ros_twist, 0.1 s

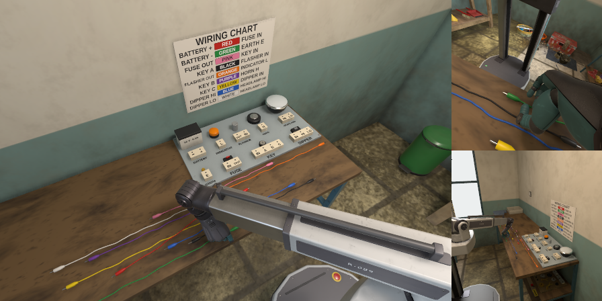R 459 348 24, 17 -31 -94, -99 -10 -14, 4, tips 18 31 104, 18 64 105, 7 37 86, -8 31 78, -18 32 70. Base. Camera 158 450 841, 61 -23 -76, -39 -92 -3

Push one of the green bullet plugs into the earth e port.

twist: {linear: {x: -0.005, y: -0.050, z: -0.022}, angular: {x: 0.00, y: 0.10, z: 0.04}}
gripper: {position: 0.004}
thumb: {thumb_x: 0.000, thumb_y: 0.000, thumb_z: 0.000}
index: {index_x: 0.000, index_y: 0.000, index_z: 0.000}
middle: {middle_x: 0.000, middle_y: 0.000, middle_z: 0.000}
ring: {ring_x: 0.000, ring_y: 0.000, ring_z: 0.000}
little: {little_x: 0.000, little_y: 0.000, little_z: 0.000}
cmd_vel: {linear: {x: 0.000, y: 0.000}, angular: {z: 0.00}}
